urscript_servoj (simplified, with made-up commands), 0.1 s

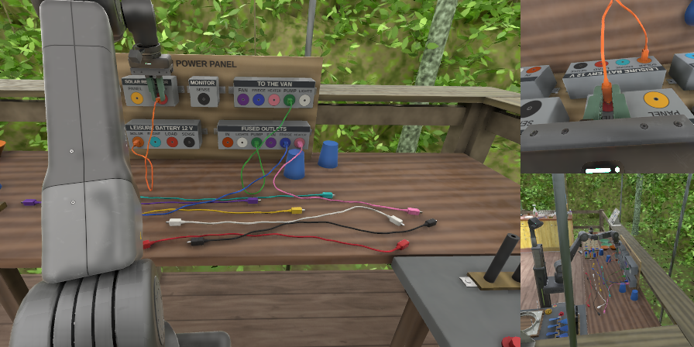R joints -15 48 35 -3 85 17, 751 104 260, 20 0 -98, 3 100 0, 13. Torso joints 380. Base. Camera -136 -151 443, 89 -7 -46, -7 -100 2
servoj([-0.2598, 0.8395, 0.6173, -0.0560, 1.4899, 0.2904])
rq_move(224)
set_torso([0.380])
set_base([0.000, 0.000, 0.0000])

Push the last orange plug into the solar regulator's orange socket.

servoj([-0.2550, 0.8656, 0.5731, -0.0552, 1.5083, 0.2844])
rq_move(254)
